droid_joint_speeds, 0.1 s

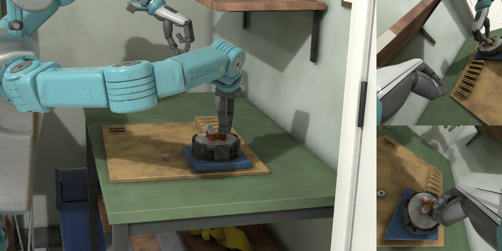R joints 129 67 -107 94 116 -60 -30, 577 -320 103, 0 0 -100, 62 78 0, 7, tips 14 35 123, 25 56 125, 6 58 125. L joints 145 26 -111 89 -72 44 -159, 622 25 235, 13 -12 -98, -73 66 -18, 1, tips 16 -35 124, 16 -59 125, 7 -43 74. Torso joints 138. Base. Camera -153 -1614 561, 42 86 -29, 90 -44 1

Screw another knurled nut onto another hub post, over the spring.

[0.41, 0.13, -0.43, 0.58, -0.98, 0.30, 1.84, 1.00, 0.003, 0.017, -0.007, 0.000, 0.000, 0.000, 0.000, 0.000, 0.000, 0.00, 0.00, -0.01, 0.01, -0.01, -0.01, 0.01, 0.99, 0.000, 0.000, 0.000, 0.000, 0.000, 0.000, 0.000, 0.000, 0.000, 0.004, 0.000, 0.000, 0.00]
